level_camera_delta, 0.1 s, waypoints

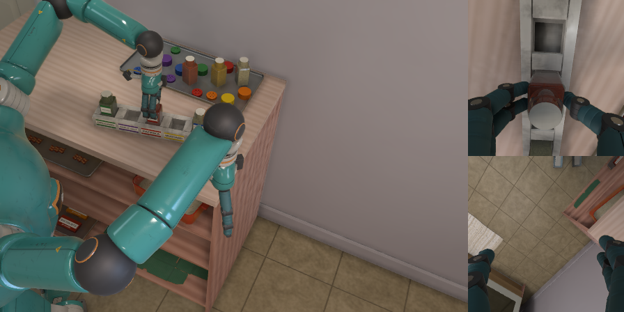R 28 797 555, 0 100 0, -33 0 95, 126, tips 0 -75 146, 12 74 147, -12 74 147. L -165 982 1014, 0 100 -1, 18 1 98, 37, tips 0 27 145, 12 -27 147, -12 -27 146. Base. Camera 1947, 6 76 65, 100 -8 0

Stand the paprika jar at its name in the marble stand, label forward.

R500500500 L500502500500500500498t500501500 B499500500
